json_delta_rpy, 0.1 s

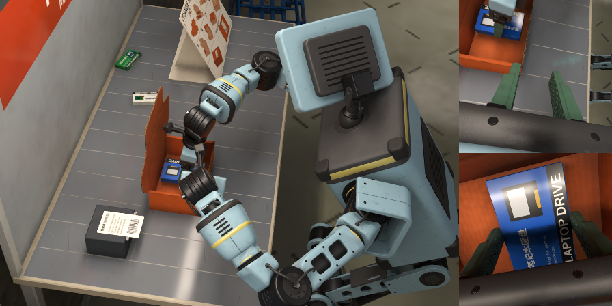R 613 28 842, 21 0 -98, 4 -100 1, 84. L 509 223 1014, 2 -71 -70, -100 -1 -1, 36. Base. Camera 337 1303 2213, 8 -71 -70, -98 -17 6

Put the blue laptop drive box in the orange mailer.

{"right": {"position": {"x": 0.5, "y": 0.2, "z": -3.0}, "grip": 0.75}}
